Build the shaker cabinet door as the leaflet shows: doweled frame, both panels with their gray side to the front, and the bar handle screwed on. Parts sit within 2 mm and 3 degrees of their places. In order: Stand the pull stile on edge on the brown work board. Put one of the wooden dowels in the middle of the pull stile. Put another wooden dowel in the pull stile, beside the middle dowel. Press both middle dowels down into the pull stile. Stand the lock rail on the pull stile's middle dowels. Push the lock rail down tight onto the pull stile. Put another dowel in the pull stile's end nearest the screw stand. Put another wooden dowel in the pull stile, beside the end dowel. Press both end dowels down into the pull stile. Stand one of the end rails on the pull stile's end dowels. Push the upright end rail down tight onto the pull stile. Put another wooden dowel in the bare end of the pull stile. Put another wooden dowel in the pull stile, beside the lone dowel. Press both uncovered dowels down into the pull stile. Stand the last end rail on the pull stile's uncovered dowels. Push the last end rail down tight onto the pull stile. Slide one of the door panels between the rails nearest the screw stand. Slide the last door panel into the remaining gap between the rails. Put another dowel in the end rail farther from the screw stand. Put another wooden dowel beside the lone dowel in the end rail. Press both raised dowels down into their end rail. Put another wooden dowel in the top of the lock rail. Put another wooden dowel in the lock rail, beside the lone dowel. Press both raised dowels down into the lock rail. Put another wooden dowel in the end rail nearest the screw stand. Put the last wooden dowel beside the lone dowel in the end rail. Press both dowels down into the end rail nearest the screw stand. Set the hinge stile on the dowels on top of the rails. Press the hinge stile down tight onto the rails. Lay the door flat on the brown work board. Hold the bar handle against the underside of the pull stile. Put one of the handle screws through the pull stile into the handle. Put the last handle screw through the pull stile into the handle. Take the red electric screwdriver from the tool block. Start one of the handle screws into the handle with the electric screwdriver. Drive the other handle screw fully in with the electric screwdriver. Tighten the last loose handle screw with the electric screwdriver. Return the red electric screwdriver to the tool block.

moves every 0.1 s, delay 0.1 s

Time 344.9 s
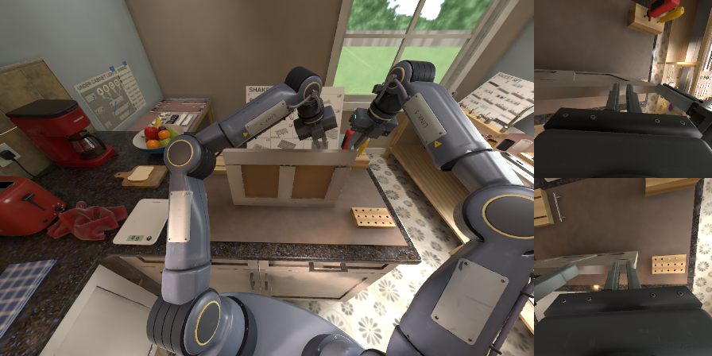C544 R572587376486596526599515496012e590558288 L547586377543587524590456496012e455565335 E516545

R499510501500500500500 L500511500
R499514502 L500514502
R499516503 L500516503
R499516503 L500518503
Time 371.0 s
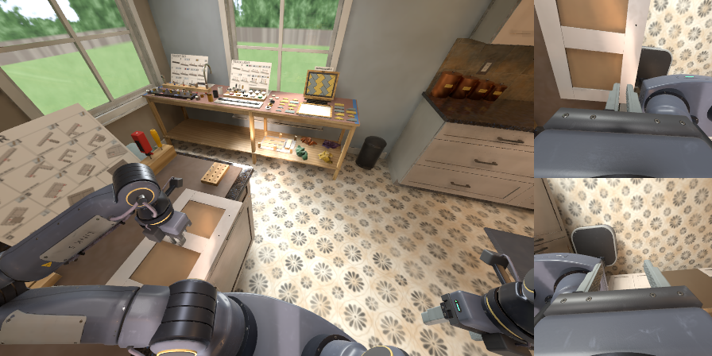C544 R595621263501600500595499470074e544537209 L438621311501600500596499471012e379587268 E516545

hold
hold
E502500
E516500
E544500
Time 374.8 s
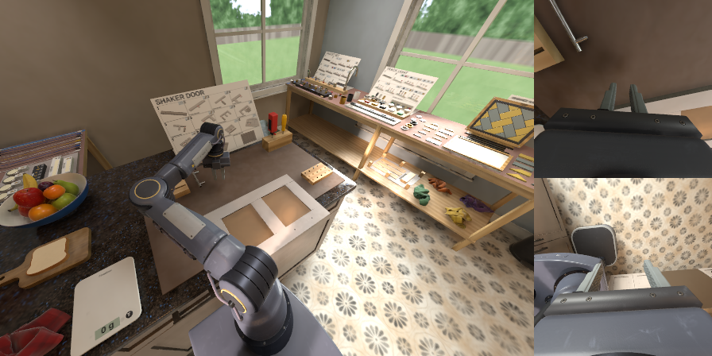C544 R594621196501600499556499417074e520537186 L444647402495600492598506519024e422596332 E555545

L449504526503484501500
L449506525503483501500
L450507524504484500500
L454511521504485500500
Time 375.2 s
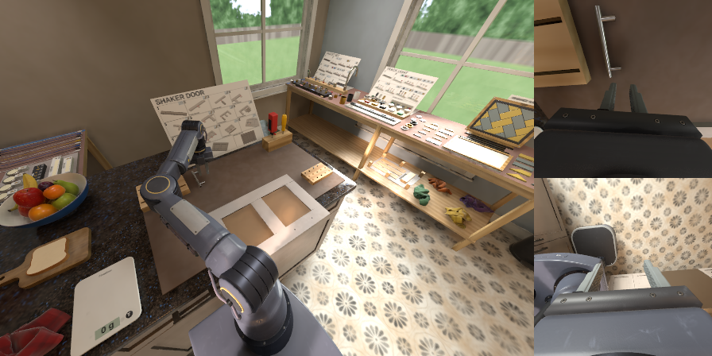C544 R594621196501600499556499417074e520537186 L423650412496600494591506542024e425599337 E555545

L460515517504486500500
L477518510503491501500
L491517504
L500511501
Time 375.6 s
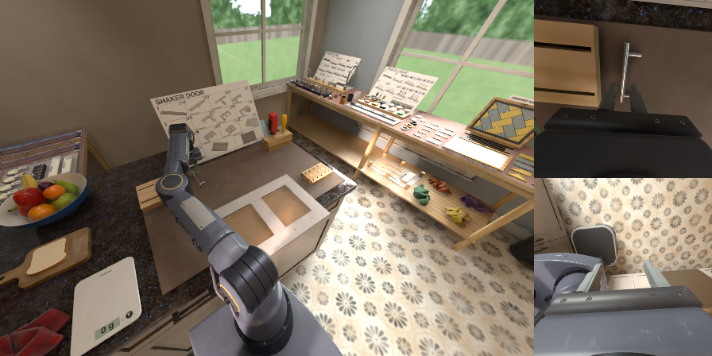C544 R594621196501600499556499417074e520537186 L409656418497600498583504556024e430604344 E555545

hold
hold
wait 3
L502498500
hold
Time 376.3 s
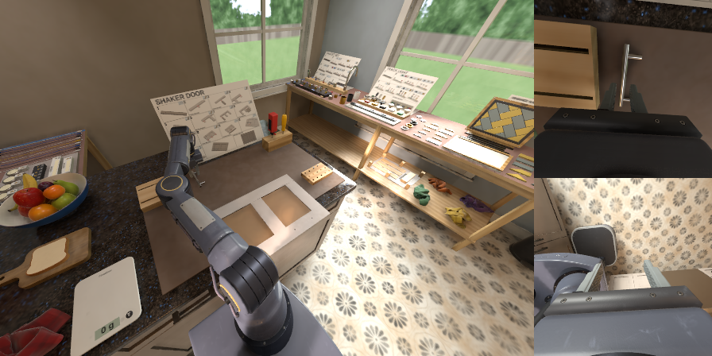C544 R594621196501600499556499417074e520537186 L409658419497600498583504556024e429605344 E555545

L501499500
hold
hold
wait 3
L499503500
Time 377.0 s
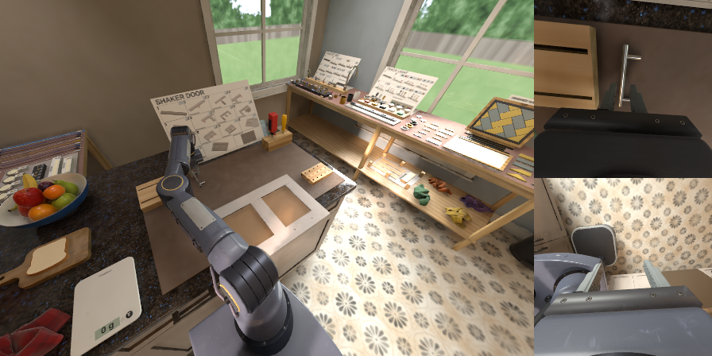C544 R594621196501600499556499417074e520537186 L409658419497600498583504556024e430605344 E555545

L498508500500500499500
L498514500
L499516499
L500514499
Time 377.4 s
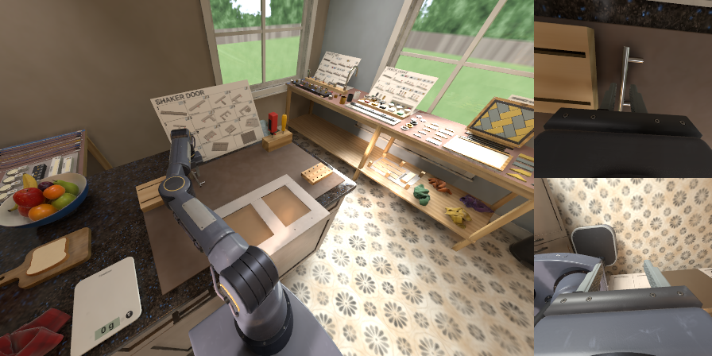C544 R594621196501600499556499417074e520537186 L408663419498600498583503556024e430607345 E555545

L500511499
L500507499
hold
hold
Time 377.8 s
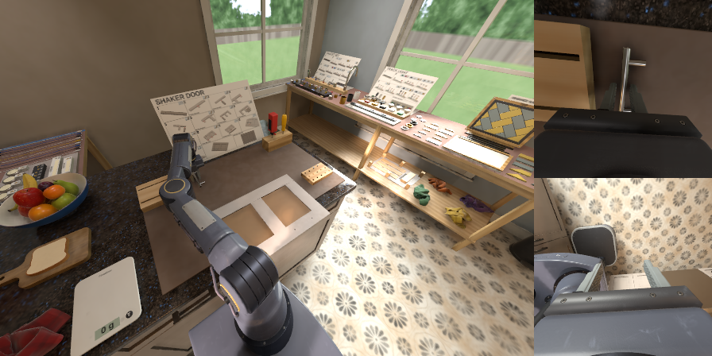C544 R594621196501600499556499417074e520537186 L408667419498600498583503556024e430610345 E555545

L501499500500500500476
hold
hold
L500499499
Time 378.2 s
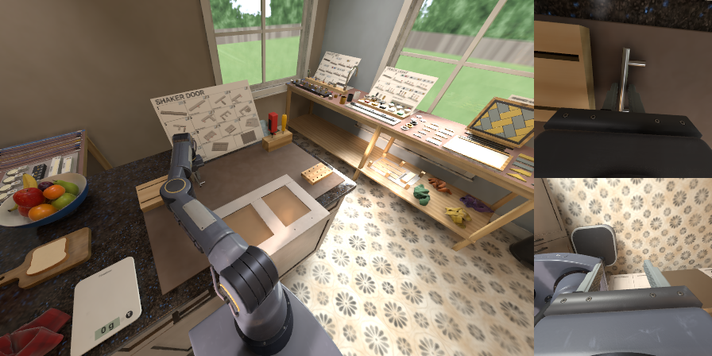C544 R594621196501600499556499417074e520537186 L408667420498600498583503556012e430610345 E555545

hold
hold
hold
hold
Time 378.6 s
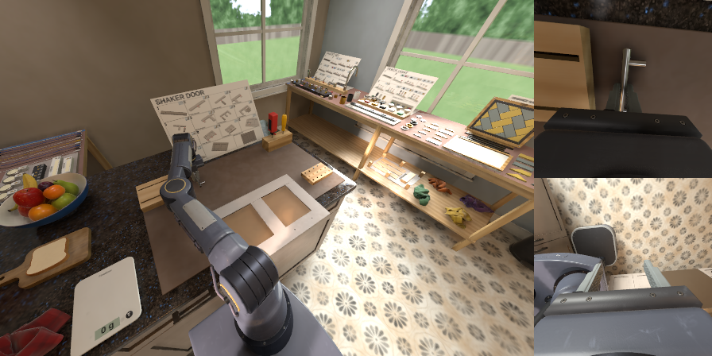C544 R594621196501600499556499417074e520537186 L408667420498600498583503556011e430610345 E555545

hold
hold
R504502499500503500460 L501490499
R507505498500506500460 L501481499
R513509497500511500460 L503470498
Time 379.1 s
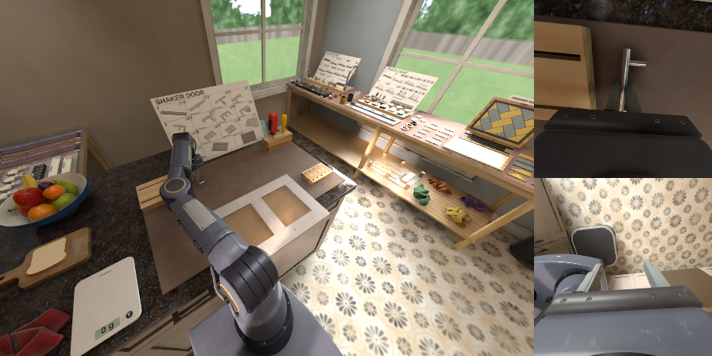C544 R595621196501600499554499416074e521537186 L408665419498600498583503556011e430610345 E555545

R518511496500515500500 L508468496500502499500
R522513497501518500460 L524473490500506495500
R522514497501518500463 L541484482500509492500e480496476
R521514496500518500500 L552491477500511489500
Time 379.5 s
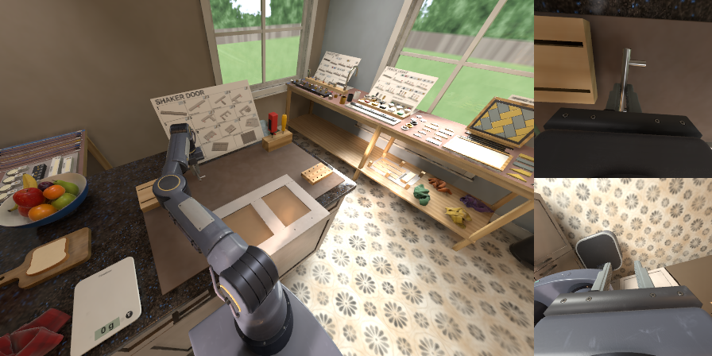C544 R602626195500600500534499406035e530534186 L414654417502600498586500551011e428603343 E555545

R522514496500519500500 L556493476499511488500
R522514497500519499500 L557493476497511487500
R522514497500519499500 L557493476497511487500
R521514497500519500500 L557493476497510487500
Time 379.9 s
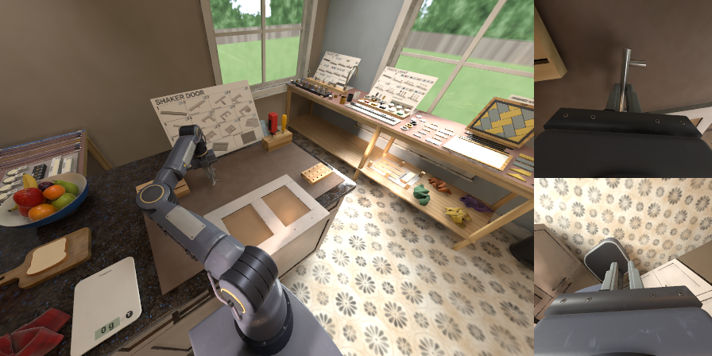C544 R610632194500600499508499400018e543533185 L437651407517598494592486537011e421604334 E555545

R522514496500519500500 L558493475497509487500
R522514496500518500500 L558493474496509487500
R522514496500518499500 L556493473496508487500
R521514496501519499500 L555493473497507488500e498516499
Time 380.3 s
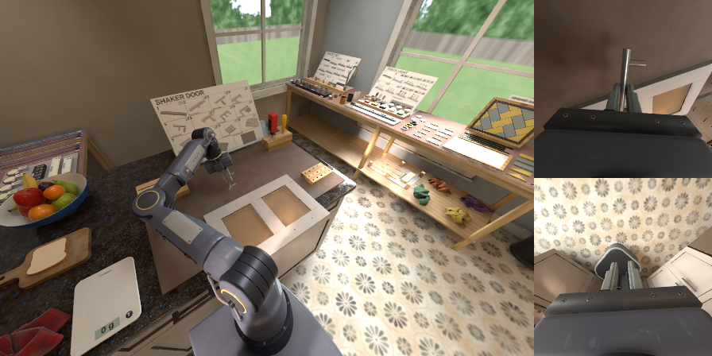C544 R619638193500600499481499402018e555534181 L460649397532594487592472526011e419607331 E555545

R521514496501519500500 L554493472497507488500
R522514496500519500500 L555493470497506487500
R522514497500518500500 L553494469497505487500
R520514497500518499500 L552495467498505488500
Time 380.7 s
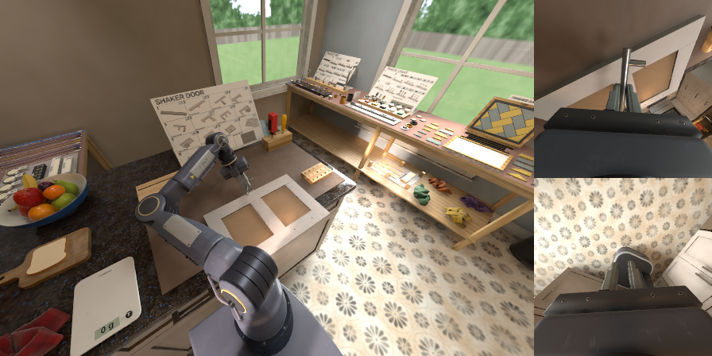C544 R628644191500600500455499411018e566537177 L482646385546587479589458519011e418613331 E555545

R519513497500517499500 L551496466498504488500
R515509497500512500500 L549496465499502488500
R509506498500508500500 L547497463499502488500
R504503498 L545497462500501489500
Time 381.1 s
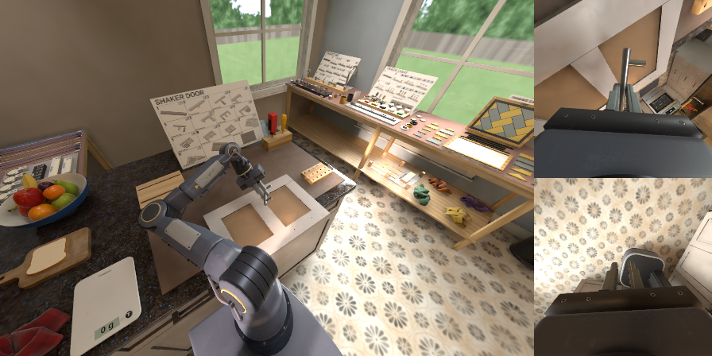C544 R635648190500600500437499422018e575541175 L502645371558578475582444516011e417619330 E555545

L541498463500500489500
R500499499 L531499470500499491500
L520499480500499494500
L510499490
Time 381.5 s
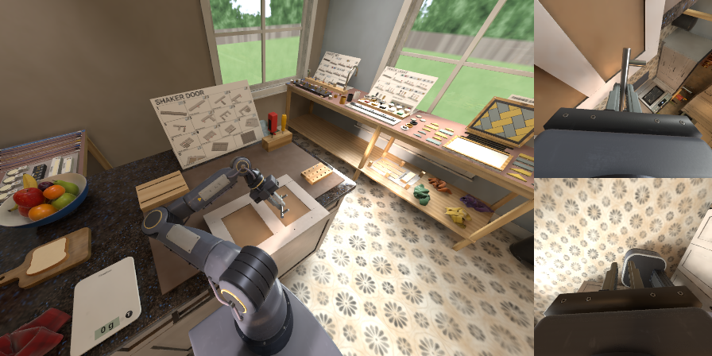C544 R636649190500600499435500424018e577542175 L517645357567570475574435516011e417626328 E555545

hold
hold
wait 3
R499500499 L499500500
R498499498
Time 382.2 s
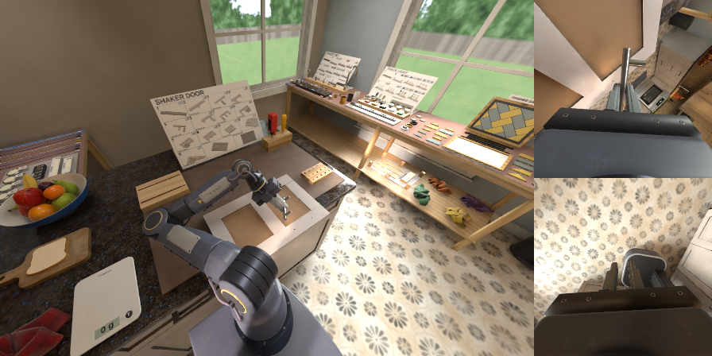C544 R636649190500600499435500424018e577542175 L519645356568569475573434516011e417628328 E555545

hold
hold
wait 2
R500500500 B500499502
B501496505
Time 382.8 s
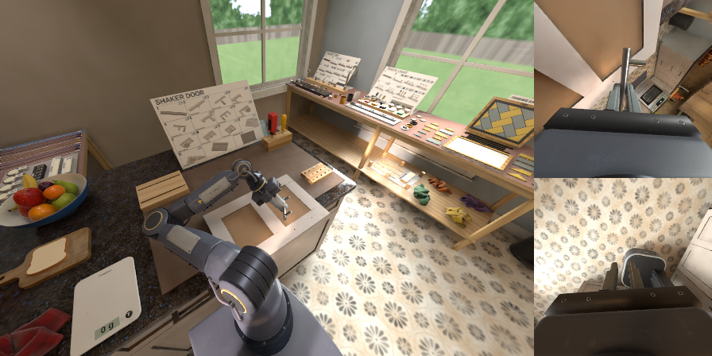C544 R635649190500600499435500424018e576541175 L519645356568569475573434516011e417628328 E555545

B501492510
B501489514
B502486518
B503483523
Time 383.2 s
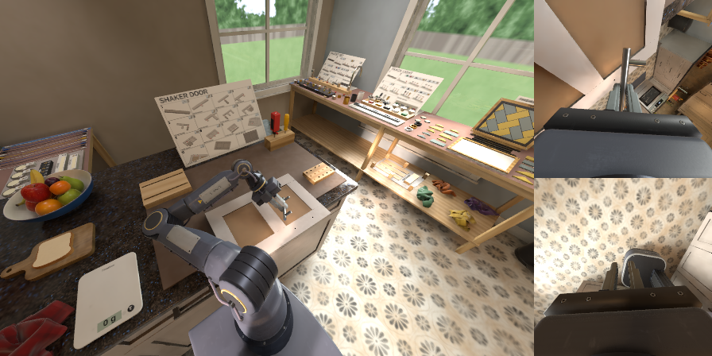C544 R636649190500600499435500424018e576542175 L519645356568569475573434516011e417628328 E555545

L500499499 B503480527
B504477531
B504473536
B505471539
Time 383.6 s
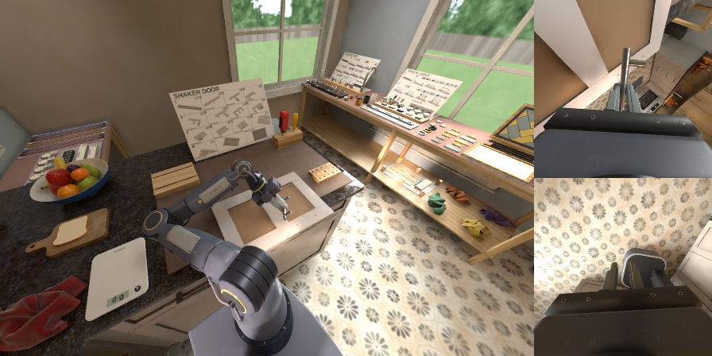C544 R636649190500600499435500424018e577541175 L519645356568569475573434516011e417628328 E555545

B505468542
B506466546
B507462551
B508459555
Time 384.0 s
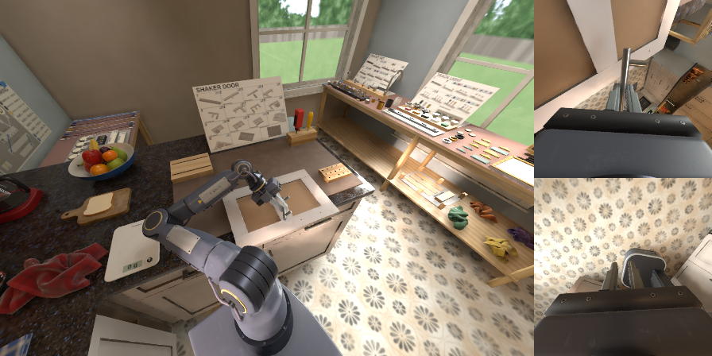C544 R636649190500600499435500424018e576541175 L519645356568569475573434516011e417628328 E555545

B508456558
B508455560
B509454563
B510451568
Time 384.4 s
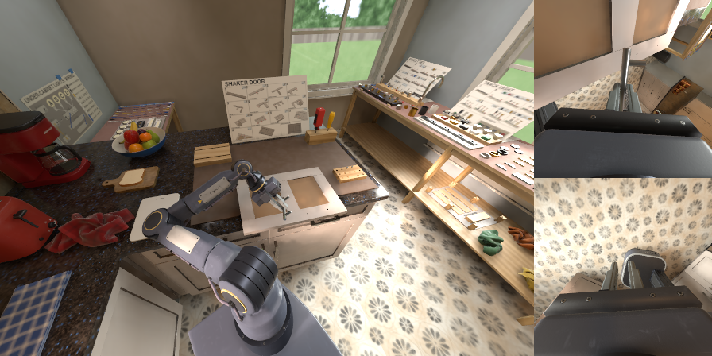C544 R636649190500600499435500424018e576542175 L518645356568569475573434516011e417628328 E555545

B510448570
B511446572
B511444575
B511444576
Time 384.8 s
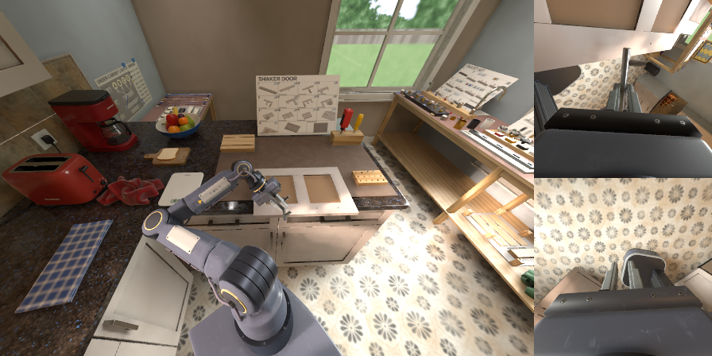C544 R636648190500600499435500424018e577541175 L519645356568569475573433516011e418628328 E555545

B512441580
B513439583
B514437585
B513437584
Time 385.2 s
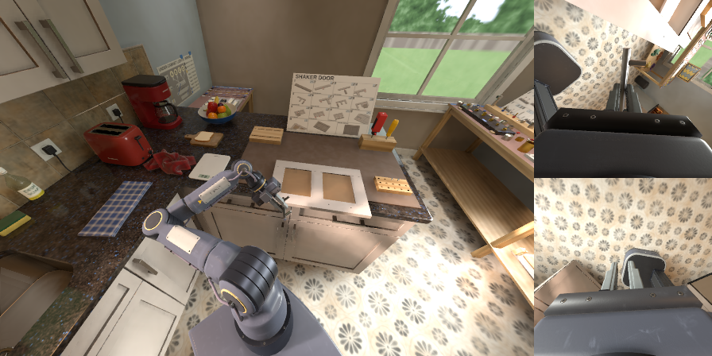C544 R636648190500600499435500424018e577541175 L519645356568569475573433516011e418628328 E555545

B514435588
B514436588
R500500500 B515434590
R501501499500501500500 B514434588
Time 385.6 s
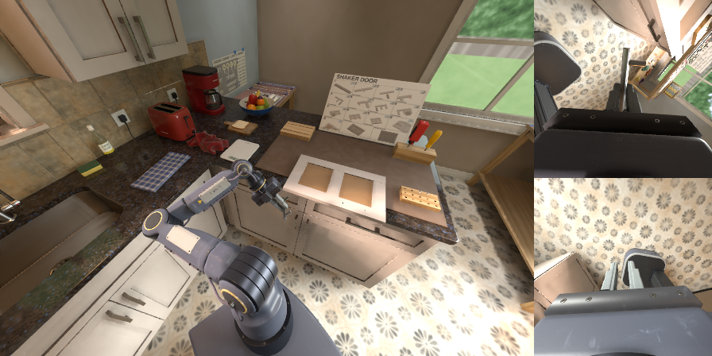C544 R636648190500600500435500424018e577542175 L519645356568569475573433516011e418628328 E555545

B514434590
B515432592
B515433591
B515431593
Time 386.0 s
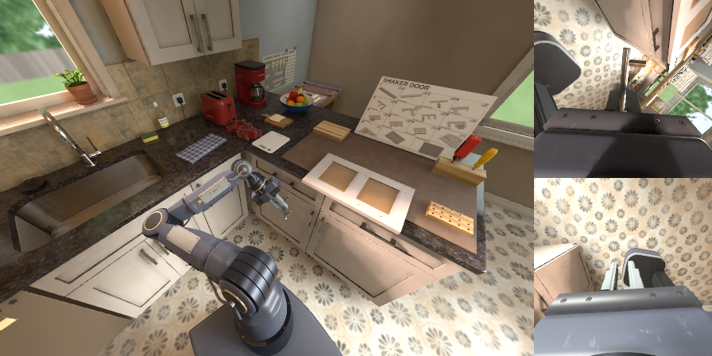C544 R636649190500600500435500424018e577542175 L519645356568569475573433516011e417628328 E555545

B514433591
B514434589
B515433591
B514435588
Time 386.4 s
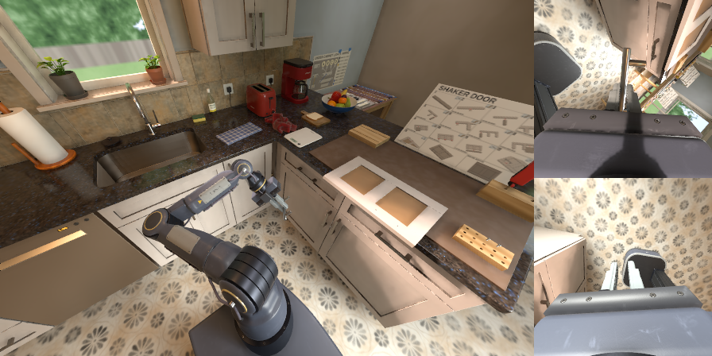C544 R636649190500600500435500424018e577542175 L519645356568569475573433516011e418628328 E555545

B514435588
B514436587
B513437586
B513436586
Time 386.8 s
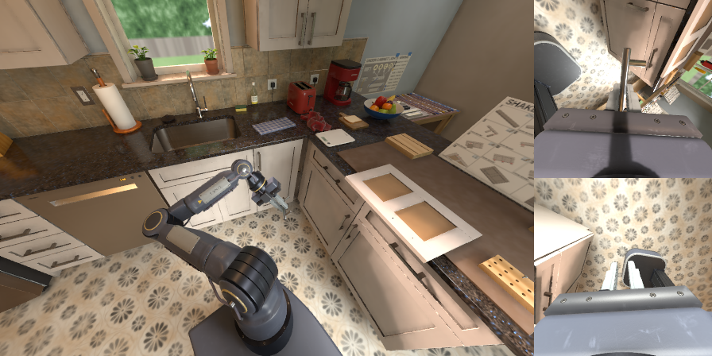C544 R636649190500600500435500424018e576542175 L519645356568569475573433516011e417628328 E555545

B513438583
B513439582
B513442580
B512443578
